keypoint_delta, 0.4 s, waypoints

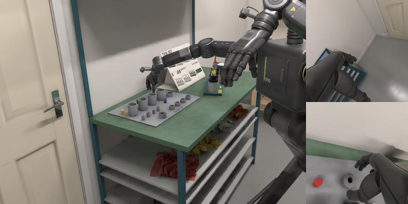R -43 606 1761, 0 100 0, -39 0 92, 62, tips 15 9 124, 23 85 126, 6 85 126, -10 40 66, -22 39 60. L 239 246 783, 0 100 0, 89 0 46, 96, tips 15 12 123, 21 -106 124, 4 -106 125, -13 -107 122, -28 -104 102. Base. Camera 668, -2 37 93, 100 5 0

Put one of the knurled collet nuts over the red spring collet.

R497535499502500497502501497t500500500i500500500m500500500r500500500l500500500 L500500500500500500500500500 B500500500
